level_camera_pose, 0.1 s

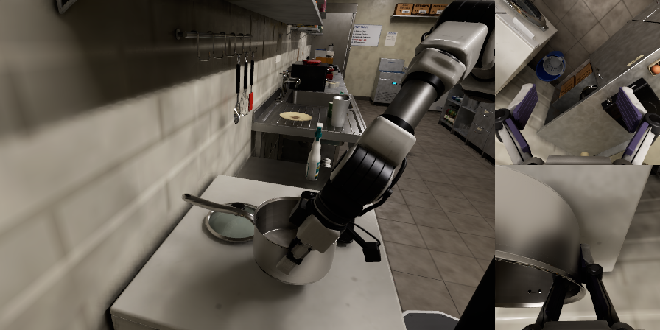R 89 377 388, -39 91 13, -32 0 -95, 5. L 469 22 75, 0 100 0, 50 0 -86, 96. Camera 482, 2 42 91, 100 -4 0
R522594347461591513468500405005 L617505269500600500550500414096

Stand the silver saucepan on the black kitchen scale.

R527594357462591517461501408001
